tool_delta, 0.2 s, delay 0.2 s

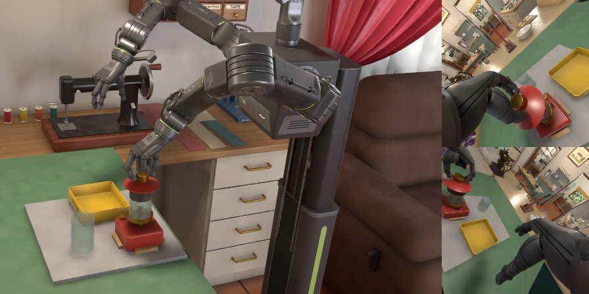R -243 649 1611, 0 100 0, -59 0 -80, 81, tips 13 -11 103, 20 89 104, 5 90 105, -8 34 56, -18 33 50. L -118 728 1349, 2 100 0, 88 -2 48, 37, tips 12 -15 105, 20 -64 105, 5 -64 105, -8 -34 53, -18 -33 49. Base. Camera 1793, 5 42 90, 99 -11 0

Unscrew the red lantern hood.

R501500500500500500500t500500500i500500500r500500499l500500500 L496499501502499606500t500500500i500500500m500500500r500500503l500500500 B500500500
